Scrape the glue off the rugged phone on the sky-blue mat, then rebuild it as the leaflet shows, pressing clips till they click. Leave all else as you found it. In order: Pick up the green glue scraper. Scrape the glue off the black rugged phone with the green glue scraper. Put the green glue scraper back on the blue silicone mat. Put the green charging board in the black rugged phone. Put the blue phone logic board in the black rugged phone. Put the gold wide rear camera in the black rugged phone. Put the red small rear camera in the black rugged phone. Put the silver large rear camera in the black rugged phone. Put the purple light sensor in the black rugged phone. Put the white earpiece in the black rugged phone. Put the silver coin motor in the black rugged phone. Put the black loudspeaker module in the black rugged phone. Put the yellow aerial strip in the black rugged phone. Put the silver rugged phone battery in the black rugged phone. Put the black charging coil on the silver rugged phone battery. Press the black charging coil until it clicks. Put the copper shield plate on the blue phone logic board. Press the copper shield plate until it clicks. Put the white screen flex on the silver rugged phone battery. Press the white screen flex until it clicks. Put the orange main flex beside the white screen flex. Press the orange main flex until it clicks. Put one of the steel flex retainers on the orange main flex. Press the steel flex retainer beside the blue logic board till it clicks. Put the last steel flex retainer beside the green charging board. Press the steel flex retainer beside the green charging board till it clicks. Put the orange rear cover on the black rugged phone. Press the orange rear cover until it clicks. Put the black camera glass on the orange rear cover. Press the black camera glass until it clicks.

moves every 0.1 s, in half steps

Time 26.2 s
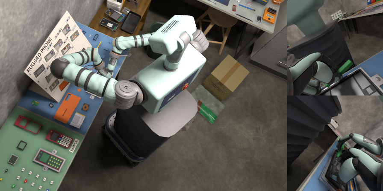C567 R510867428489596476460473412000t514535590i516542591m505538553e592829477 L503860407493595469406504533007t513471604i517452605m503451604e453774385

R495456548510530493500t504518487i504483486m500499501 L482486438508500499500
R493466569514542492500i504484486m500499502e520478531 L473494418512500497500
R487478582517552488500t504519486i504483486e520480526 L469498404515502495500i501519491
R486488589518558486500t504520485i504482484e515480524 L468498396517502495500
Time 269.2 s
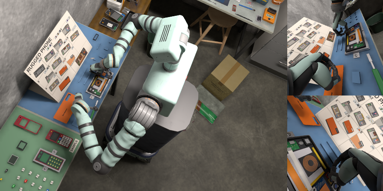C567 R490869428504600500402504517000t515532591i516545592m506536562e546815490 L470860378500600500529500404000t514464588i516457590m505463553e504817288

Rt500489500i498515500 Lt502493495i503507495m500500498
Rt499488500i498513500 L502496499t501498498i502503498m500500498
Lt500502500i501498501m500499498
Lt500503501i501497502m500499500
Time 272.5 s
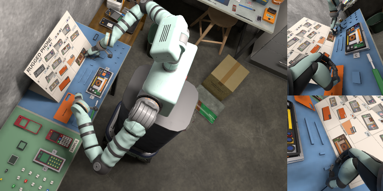C567 R483874458500600500401500487017t514519591i514560592m506536562e556801507 L470860378500600500529500404000t513465588i517458589m506462555e504817288

R502506499 Lt504486490i504512490m500500498
R502502499 Lt503491493i503509493m500500498
Lt503495496i502505496
Lt502500499i501500499m500499498
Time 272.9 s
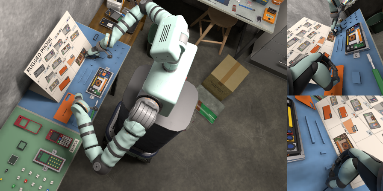C567 R483876458500600500401500487017t514519591i514560592m506536562e556802507 L470860378500600500529500404000t513465588i516458590m506462552e504817288

Lt502503501i501497502
Lt501503501m500500501
Rt501504500i501496500 Lt500501501i500499501m500501504
Rt501505500i501495500 Lt502488493i502511492m500502505
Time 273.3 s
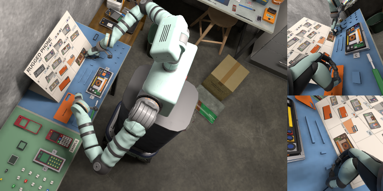C567 R483876458500600500401500487016t514519591i514560592m506536562e556802507 L470860378500600500529500404000t514467588i517455591m506462552e504817288

Ri501495500 Lt505478484i505520482m500501503
Ri500495500 Lt505477481i506520480m500500499
Rt500498499i500499499 Lt504481485i505517485
Rt500500498i501497498m500500499 Lt504485488i505514488m500500498
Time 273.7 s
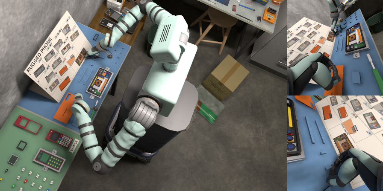C567 R483876458500600500401500487011t514522591i514555592m506536562e556802507 L470860378500600500529500404000t514465588i516457590m506463554e504817288

Rt500502498i501497498m500500497 Lt503489492i504511492m500500498
Rt500504499i500497499 Lt502493495i503507495m500500498
Rm500500497 Lt501497498i502503498m500500498
Rt500503499i500496499m500500497 Lt500502500i501498501m500499498
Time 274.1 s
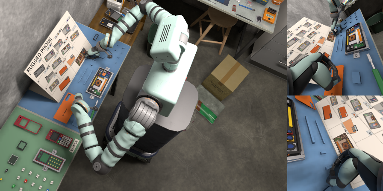C567 R483876458500600500401500487011t515522591i514555592m506537559e556802507 L470860378500600500529500404000t514465588i516457590m506463552e504817288

Lt500503501i501497502m500499500
R502496499m500500498 Lt500503501m500500503
R502490499 Lt501494497i501506496m500501505
R503480497 Lt503483488i503516486
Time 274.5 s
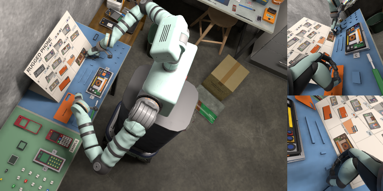C567 R483875458500600500401500487011t515523591i514555592m506537556e556802507 L470860378500600500529500404000t514466588i518456591m506463554e504817288

R506468484500504500500m500501499 Lt506476480i504521478m500500501
R509462466499508498500 Lt505479483i503518484m500500498
R516470441499512498500t500502499i500497499 Lt505483487i504515487
R520482421499516498500t500499501i500501501m500499502e472530466 Lt505487490i504512490m500500498
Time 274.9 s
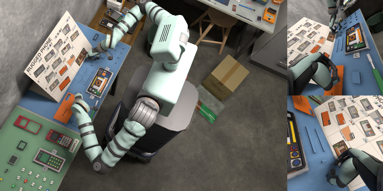C567 R484870452501600500400501491007t515525590i515551591m506537555e555802506 L470860378500600500529500404000t513464588i516457589m506463554e504817288

R522492410498522496500t500503501i500496501m499499507 Lt503491494i503509494m500500498
R523496403498528496500t500504501 Lt503495497i502505497m500500498
R526498399498534494500i501495500 Lt502500499i501500500m500499498
R521498423498528496500t500504500i501495500 Lt501504501i500497502
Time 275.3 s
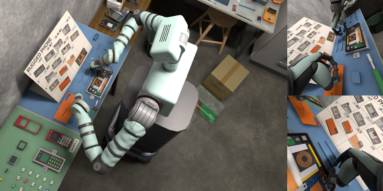C567 R489869429504600497401504513001t515528591i515547592m505536562e548814492 L470860378500600500529500404000t514465588i519458589m506463551e504817288

R509496466t500504500i501495500 Lm500500502
Lt501500500i499500500m500501504
Rt500504500 Lt502487492i502512491m500501504
R503498501t500501500i499504500 Lt505477483i505520481
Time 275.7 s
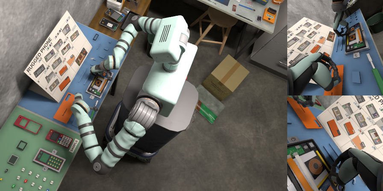C567 R490868425504600497402505518000t515532591i516543592m505536562e547817488 L470860378500600500529500404000t514467588i517456591m506463554e504817288

Rt500494500i499510500 Lt505478481i506520480m500499499
Rt499488500i498514499 Lt504481485i505517485m500500498
Rt499488500i498512500 Lt503485489i504514489m500500498
Lt503489492i504510492m500500498
